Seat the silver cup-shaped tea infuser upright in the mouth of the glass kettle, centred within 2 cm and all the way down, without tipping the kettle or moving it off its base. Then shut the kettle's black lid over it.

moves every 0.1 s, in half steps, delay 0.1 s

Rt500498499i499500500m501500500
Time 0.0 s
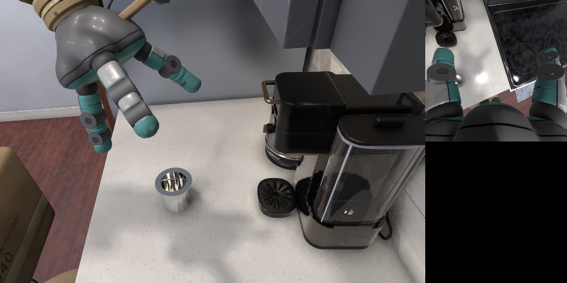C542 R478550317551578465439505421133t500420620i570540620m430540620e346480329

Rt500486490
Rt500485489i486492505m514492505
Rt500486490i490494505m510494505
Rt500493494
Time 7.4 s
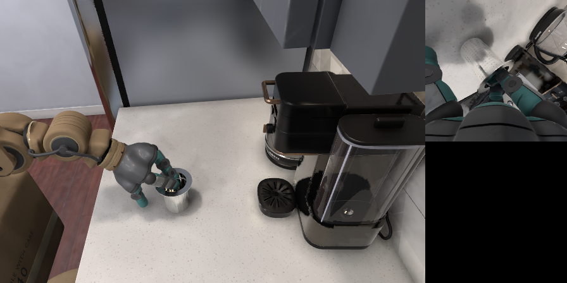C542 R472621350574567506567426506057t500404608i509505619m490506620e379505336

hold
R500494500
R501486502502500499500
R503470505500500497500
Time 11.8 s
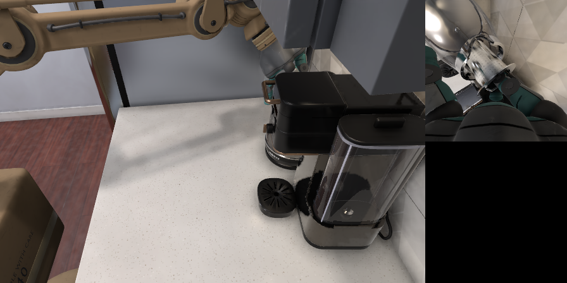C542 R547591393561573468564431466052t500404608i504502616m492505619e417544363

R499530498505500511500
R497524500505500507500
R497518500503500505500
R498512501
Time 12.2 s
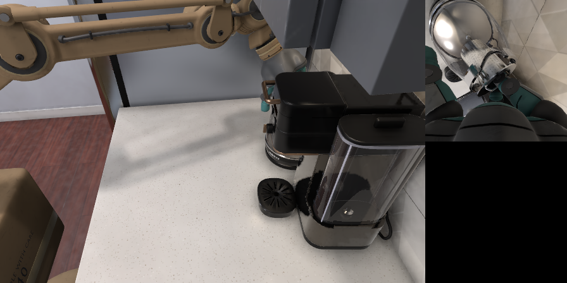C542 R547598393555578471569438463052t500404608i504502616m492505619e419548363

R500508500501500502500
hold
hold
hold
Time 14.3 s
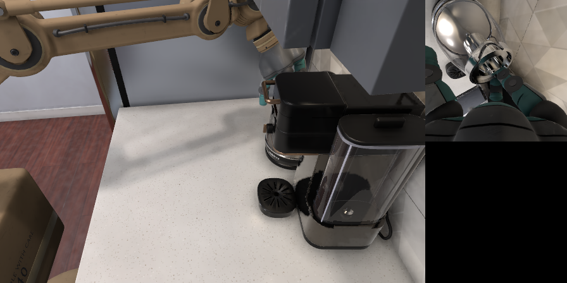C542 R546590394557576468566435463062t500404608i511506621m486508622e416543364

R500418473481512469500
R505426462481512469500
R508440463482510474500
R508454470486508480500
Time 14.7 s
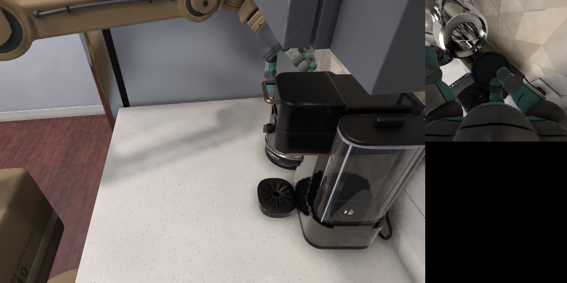C542 R546573387568557454547418468062t500404608i511507621m486508622e412537363

R506474484492506489500
R503490493497502495500
hold
R499500498
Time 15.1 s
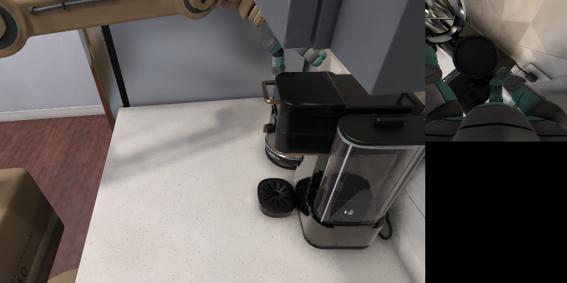C542 R547568384570550449540413470062t500404608i511507621m486508622e412537363

R499500496
R508502480
R515504462
R519506455
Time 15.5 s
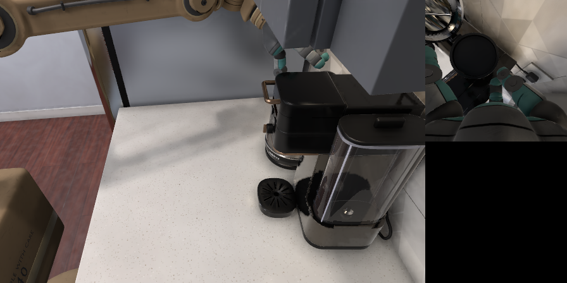C542 R548569382570550449540413471063t500404608i512507621m486508622e412537362

R519508457
R512516475
R501522492
R495518511501502502500
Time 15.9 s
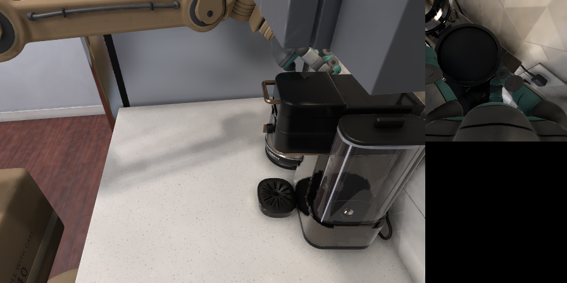C542 R552572374570550449540413471063t500404608i512507621m486508622e414537359

R491512526
R487510536503504505500i505503502
R484512543506506508500i506504502
R481518550507506510500i506504502
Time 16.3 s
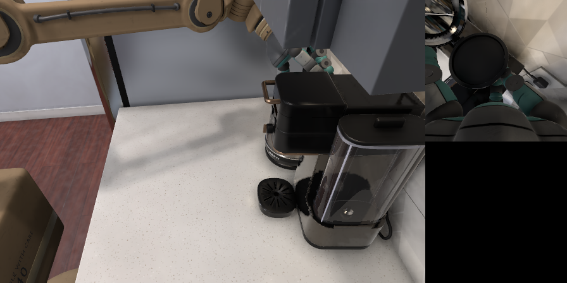C542 R549575382567554448542416467064t500404608i514508622m486508622e415540362

R478520552511508512500i503502501
R476526553512508514500i501501500
R480536548513506515500
R483542539513502515500i501500500
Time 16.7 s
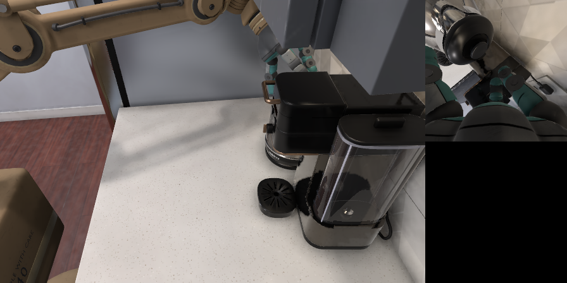C542 R544581393558564450548423458064t500404608i513508622m486508622e417548368

R486544529512502514500
R489542520510500510500
R493538515505500507500
R496528508502500503500
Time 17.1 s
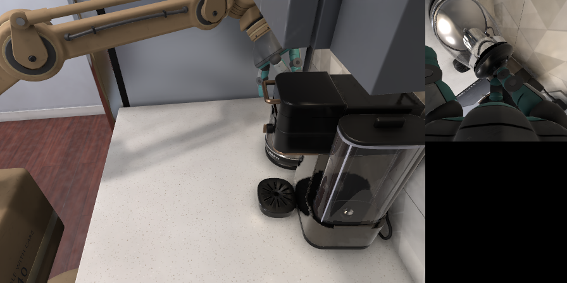C542 R542589398553571454554430453063t500404608i512507621m486508622e418552369

R499520506
R500516503
R501516502i506504503
Rm502499499
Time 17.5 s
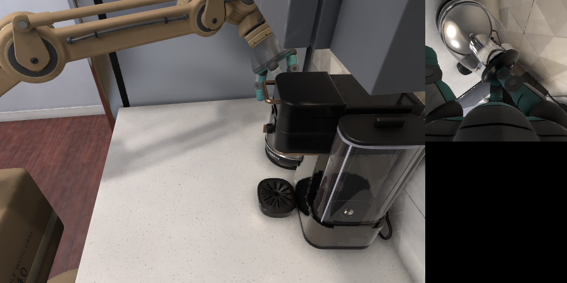C542 R542593399553572454554430453063t500404608i512507621m486508622e418553370

Ri504502502m504498498
Ri500500499
Ri498499499
R500506500t500512508i507504502m494504502
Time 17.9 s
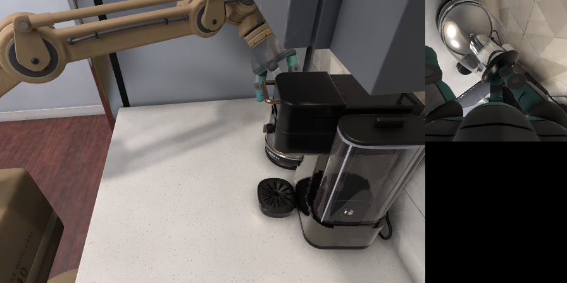C542 R542593399553571454554430454066t500404608i516509623m486508622e418553370

R493488500t500539512i528516497m472516499
R480470502502498499500t500536510i543525486m454526487
R452460502499490496500t500522504i535520492m460523491
R425464504496482491500t500504500i524514496m474515495
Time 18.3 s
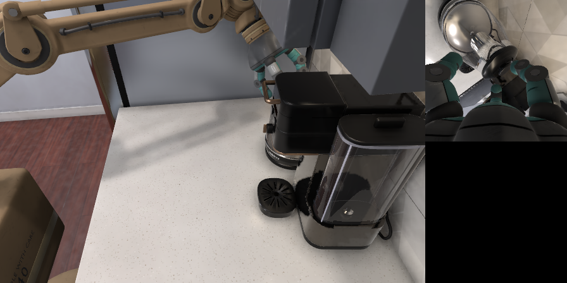C542 R537589399555571456555429455091t500438620i546526618m455526619e413542368

R407476504492474489500t500494500i514508501m486508501
R400484504492472489500t500491500i510506502m491505503
R400488504494472487500t500489500i509505501m491505502
R407490504494472487500t500489500i509505501m491505501
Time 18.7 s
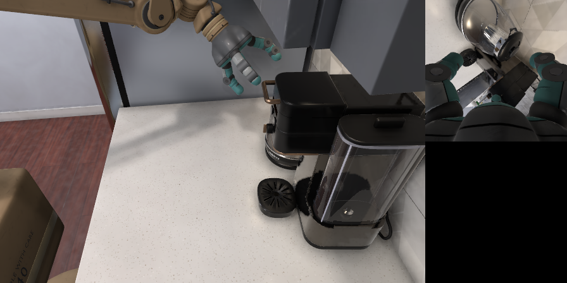C542 R516585400570562465555422471120t500430620i561535619m438536619e393519361

R428492502494478492500t500490500i508505500m492505500
R452494502497486495500
R477498502498494497500
hold
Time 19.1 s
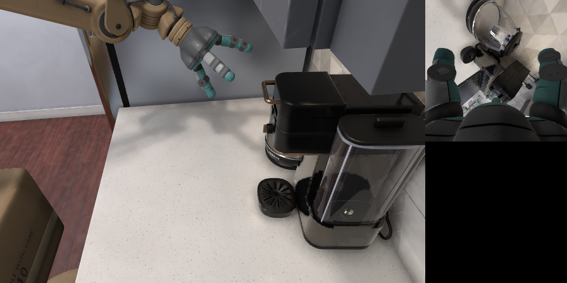C542 R504583401577557472553418480133t500420620i569540619m430540619e383512357

R500500500
hold
hold
hold
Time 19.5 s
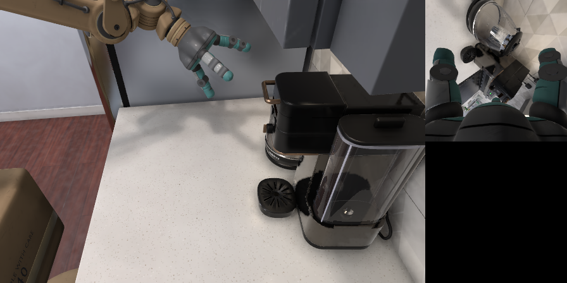C542 R504583401577557472554418480133t500420620i569540619m430540619e383512357

hold
hold
hold
hold
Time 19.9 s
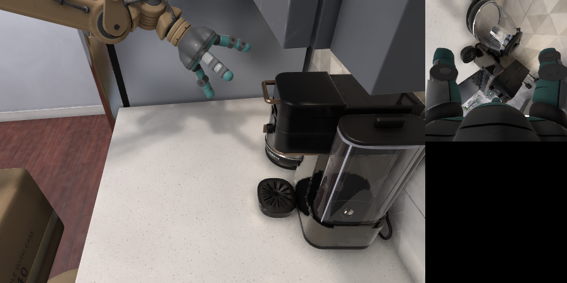C542 R504583401577557472554418480133t500420620i569540619m430540619e383512357

hold
